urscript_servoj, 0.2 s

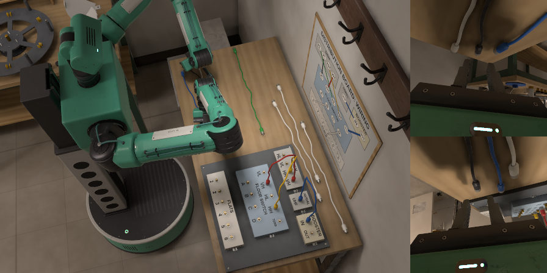R joints 104 15 -119 113 104 -102 15, 424 -141 43, -13 -65 -75, 98 -20 0, 32. L joints 112 29 -132 120 102 -95 12, 418 264 43, -24 62 -75, -93 -37 0, 32. Torso joints 603. Base. Camera 348 -995 1542, 4 50 -87, 97 -22 -9
servoj([1.8142, 0.2540, -2.0763, 1.9771, 1.8120, -1.7734, 0.2566]) # right
rq_move(181) # right
servoj([1.9598, 0.5128, -2.2974, 2.0974, 1.7837, -1.6616, 0.2040]) # left
rq_move(181) # left
set_torso([0.603])
set_base([0.000, 0.000, 0.0000])

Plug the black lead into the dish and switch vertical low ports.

servoj([1.8073, 0.2577, -2.0819, 1.9776, 1.8053, -1.7691, 0.2597]) # right
servoj([1.9524, 0.5176, -2.3015, 2.0909, 1.7841, -1.6578, 0.2113]) # left
set_base([0.000, 0.000, 0.0003])
